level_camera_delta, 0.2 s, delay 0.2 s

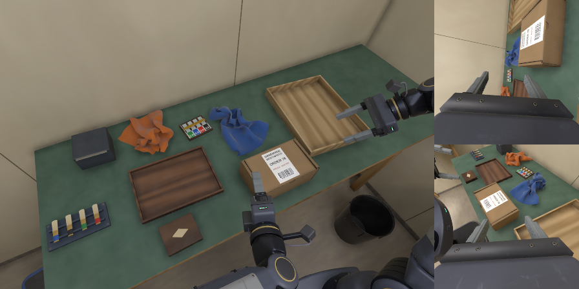R 389 566 464, -77 64 3, 3 0 100, 80. L 111 582 270, 0 31 95, 15 94 -31, 79. Base. Camera 778, 1 82 58, 100 -1 0

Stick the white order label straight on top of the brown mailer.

done
